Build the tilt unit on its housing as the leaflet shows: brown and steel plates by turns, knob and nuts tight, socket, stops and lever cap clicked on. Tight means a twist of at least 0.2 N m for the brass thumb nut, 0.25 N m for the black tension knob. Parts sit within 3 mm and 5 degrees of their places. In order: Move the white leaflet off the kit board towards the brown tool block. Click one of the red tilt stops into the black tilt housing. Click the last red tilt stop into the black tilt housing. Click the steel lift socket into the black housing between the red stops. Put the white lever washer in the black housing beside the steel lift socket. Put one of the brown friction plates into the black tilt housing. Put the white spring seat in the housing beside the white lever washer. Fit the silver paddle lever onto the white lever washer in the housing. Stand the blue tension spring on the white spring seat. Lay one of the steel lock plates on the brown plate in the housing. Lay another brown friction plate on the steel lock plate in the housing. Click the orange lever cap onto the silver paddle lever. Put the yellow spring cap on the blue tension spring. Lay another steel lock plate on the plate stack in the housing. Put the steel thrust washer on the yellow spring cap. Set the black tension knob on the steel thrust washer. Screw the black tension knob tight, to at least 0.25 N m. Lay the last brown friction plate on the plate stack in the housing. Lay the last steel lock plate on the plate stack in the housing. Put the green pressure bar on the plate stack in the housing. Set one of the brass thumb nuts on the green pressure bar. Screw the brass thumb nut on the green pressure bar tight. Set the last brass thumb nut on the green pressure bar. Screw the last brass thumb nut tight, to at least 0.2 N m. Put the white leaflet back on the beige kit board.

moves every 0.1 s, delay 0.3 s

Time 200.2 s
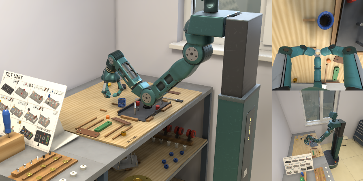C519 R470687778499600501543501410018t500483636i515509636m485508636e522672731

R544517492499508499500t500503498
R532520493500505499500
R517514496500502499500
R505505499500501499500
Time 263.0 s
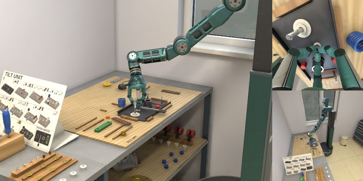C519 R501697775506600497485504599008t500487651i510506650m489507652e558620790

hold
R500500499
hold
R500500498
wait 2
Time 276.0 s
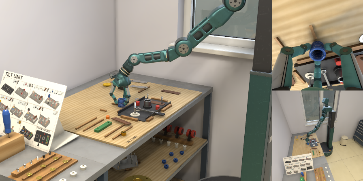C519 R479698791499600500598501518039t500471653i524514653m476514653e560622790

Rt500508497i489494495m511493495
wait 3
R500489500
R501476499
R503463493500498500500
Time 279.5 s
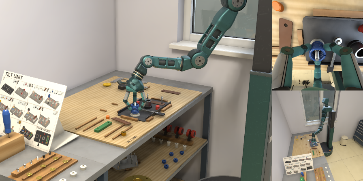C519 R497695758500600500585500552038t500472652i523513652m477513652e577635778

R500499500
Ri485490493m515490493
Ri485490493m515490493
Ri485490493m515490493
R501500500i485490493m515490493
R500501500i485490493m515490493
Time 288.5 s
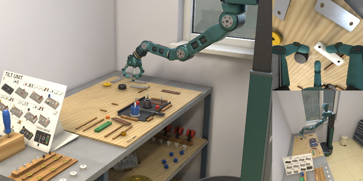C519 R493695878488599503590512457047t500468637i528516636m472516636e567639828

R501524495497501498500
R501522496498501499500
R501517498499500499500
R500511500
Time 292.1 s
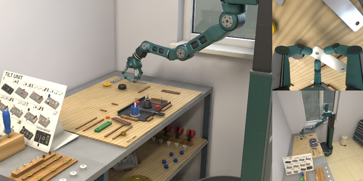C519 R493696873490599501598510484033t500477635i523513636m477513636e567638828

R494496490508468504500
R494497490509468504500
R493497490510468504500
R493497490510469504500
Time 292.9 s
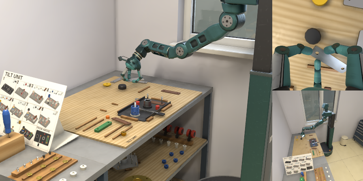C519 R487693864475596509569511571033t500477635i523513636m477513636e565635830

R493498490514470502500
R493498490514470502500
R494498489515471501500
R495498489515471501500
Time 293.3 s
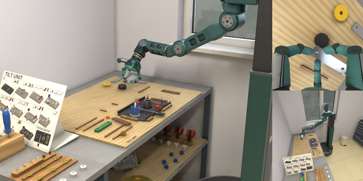C519 R483692860464592514525495597033t500477635i523513636m477513636e562631829

R496498488516471500500
R496498488516472499500
R496499487516472498500
R498499487517471498500
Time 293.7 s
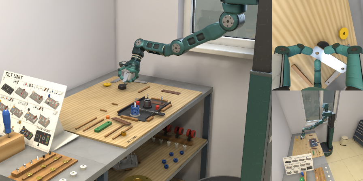C519 R481692856456588516488476596033t500477635i523513636m477513636e559631826

R499499487517471498500
R500499487516472497500
R500498486516472495500
R502499485517472494500
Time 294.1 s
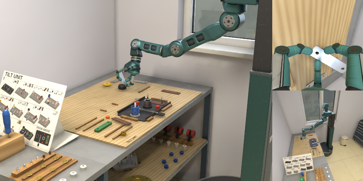C519 R480691850450585518451456575034t500477635i523513636m477513636e557633820

R504499485516472494500
R505498485515472494500
R506498484515471493500
R506499484515471492500
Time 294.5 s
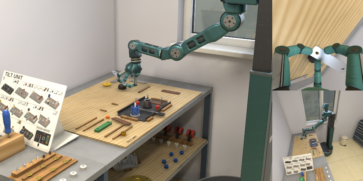C519 R480691844449584517424447536034t500477635i523513636m477513636e556636813

R508499484514471492500
R509499484513471492500
R510499484513471491500
R511499484512471490500
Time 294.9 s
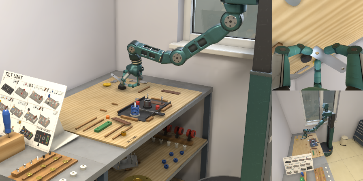C519 R483690838452586514413453490034t500477635i523513636m477513636e558641806

R511499484511471490500
R512499484510470490500
R513499484509470490500
R514499485508470490500
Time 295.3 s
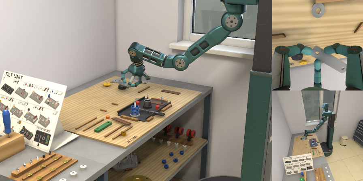C519 R487690831459590510421470446034t500477635i523513636m477513636e561646800

R515499484508469490500
R515499485507469491500
R515499485505469491500
R515500486505469490500
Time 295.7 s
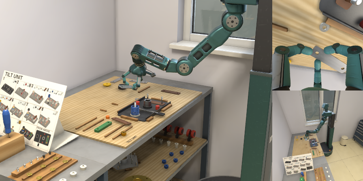C519 R494690823470595506455491411034t500477635i523513636m477513636e566652794

R515500486504468491500
R515500486503468491500
R515499486502468492500
R515499486502468493500
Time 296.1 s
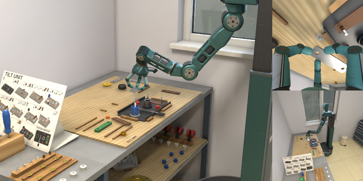C519 R500690818481598502493501400034t500477635i523513636m477513636e572657791

R514499487501468493500
R514500488501468493500
R513500489500467495500
R512500489499467496500
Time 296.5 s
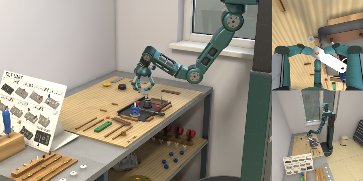C519 R507690811493600499544502410034t500477635i523513636m477513636e578661790

R510499490499469497500
R509499491499472498500
R506500494500480499500
hold
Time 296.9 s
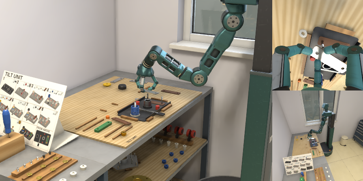C519 R512690807500600498577499436034t500477635i523513636m477513636e583664790

hold
R503505505503501504500
R506510510506502507500
R506510508505502506500
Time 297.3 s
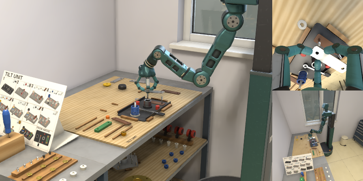C519 R514690805501600498590498456034t500477635i523513636m477513636e585664790

R502507504
R500506501501500501500
R499506500
R500504499
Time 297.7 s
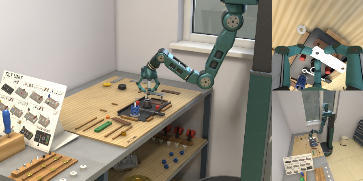C519 R515693808494600504589507454034t500477635i523513636m477513636e592667790

hold
hold
hold
R500506500
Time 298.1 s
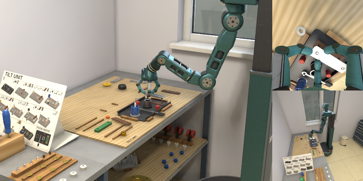C519 R515695808493600505589508454034t500477635i523513636m477513636e593668789

R500513500
R500516500
R500515500
R500513500499500503500
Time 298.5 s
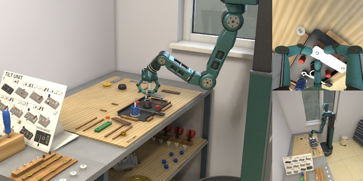C519 R515698808494600505589508454034t500477635i523513636m477513636e594668789

R501510500497500506500
R501505500
R500501501499500502500
hold
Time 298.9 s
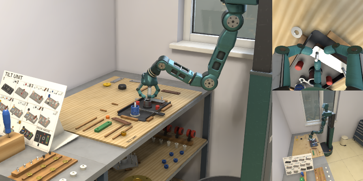C519 R515704808490599503588510454034t500477635i523513636m477513636e598669789

R500500500
hold
R500500500t500498500i498499499m502499498
Rt500495501i501501500m499501500
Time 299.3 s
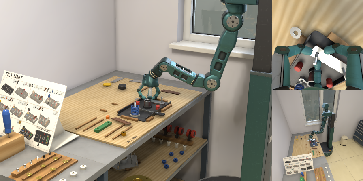C519 R515704808488599502588512454034t500477635i523513636m477513636e599669789

Rt500494501i503502500m497502500
Rt500494502i503502501
Rm497502501
Rt500496501m497502500
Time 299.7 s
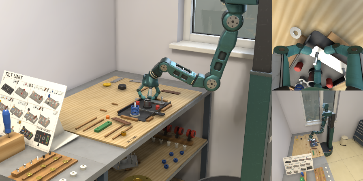C519 R515704808488599502588512454038t500473635i524514636m476514636e599669789

Rt500496501m498501500
Rm498501500
Rt500497502
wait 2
R499489500t500498502
R499477500m499501501
R499469500t500501500
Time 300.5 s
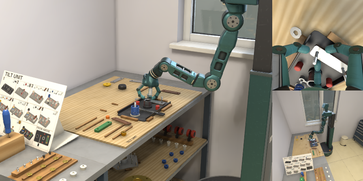C519 R515704808488599502588512454044t500469636i526515637m474515636e600669789

R501469500t500502499m501499500
R500469500
R500472500
R500482500
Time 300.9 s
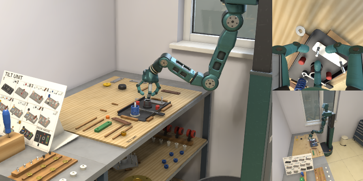C519 R515693808488599502588512454045t500469637i526515637m473516637e595668790

hold
hold
hold
Rt500504502i499500502m501499502
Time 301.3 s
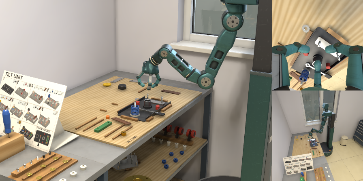C519 R515685808488599502588512454044t500469637i526515637m474515637e591667790

Rt500519508i497498511m501499511
Rt500537509i493496520m505497520
Rt500550501i492496520m510494520
Rt500544491i490494512m509495512
Ri492495504m508495504
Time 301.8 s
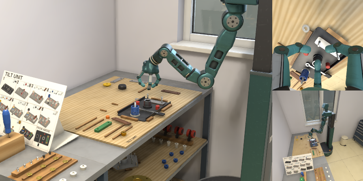C519 R515685808488599502588512454036t500482643i526515645m473515645e591667790

Rt500510494
Rt500501500i496498499m504498499
Rt500492505i493496492m507496491
Rt500483510i496498475m505497475
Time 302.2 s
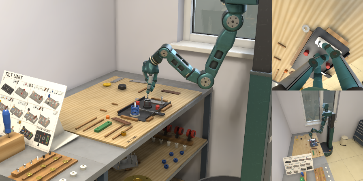C519 R515685808488599502588512454031t500531638i517510662m482511662e591667790

Rt500473513i500500459m501500459
Rt500481508i508505462m492504462
Rt500482509i507504475m497502476
Rt500486508i500500487m499501486
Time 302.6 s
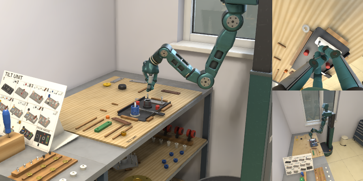C519 R515685808488599502588512454014t500523642i510506639m489506638e591667790

Rt500491504i502501496
Rt500493503
R495497494500498501500t500495502
R487491484501495503500
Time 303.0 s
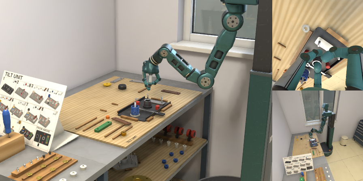C519 R515685808488599502588512454011t500506650i516509615m485509614e591667790

R479489471501491504500
R474491460501488505500m499500499
R472495453500486507500
R474498450500486507500
